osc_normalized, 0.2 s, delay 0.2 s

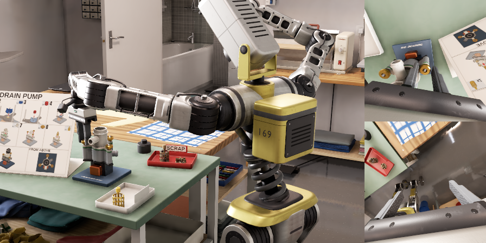R 370 -350 359, 0 0 -100, 0 -100 0, 110. L 561 276 135, -3 -3 -100, 100 -4 -3, 31. Base. Camera -959 1225 704, 71 -65 -27, -68 -73 0

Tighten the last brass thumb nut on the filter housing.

[0.000, 0.000, 0.000, 0.000, 0.000, 0.000, -1.00, 0.000, 0.000, 0.000, 0.000, 0.000, 0.000, 0.44, 0.000, 0.000, 0.000]
